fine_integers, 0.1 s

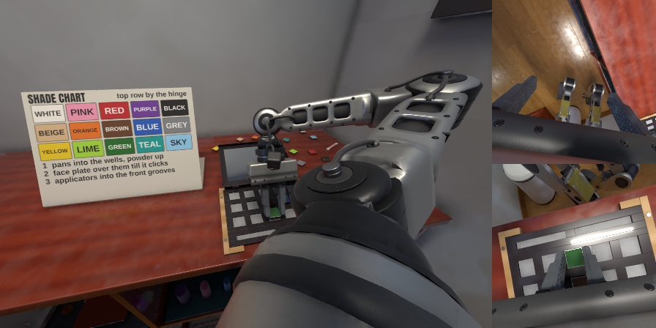R 156 -344 31, -30 34 -89, 76 65 -1, 27. L 442 146 253, 0 0 -100, 0 -100 0, 110. Base. Head -60 34. Camera 84 -77 351, 41 -72 -57, -87 -50 0
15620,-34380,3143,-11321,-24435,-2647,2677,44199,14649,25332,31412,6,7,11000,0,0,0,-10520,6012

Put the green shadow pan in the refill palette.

15675,-34464,3046,-11321,-24444,-2654,0,44200,14658,25329,31409,8,7,11000,1,-1,2,-10495,6001
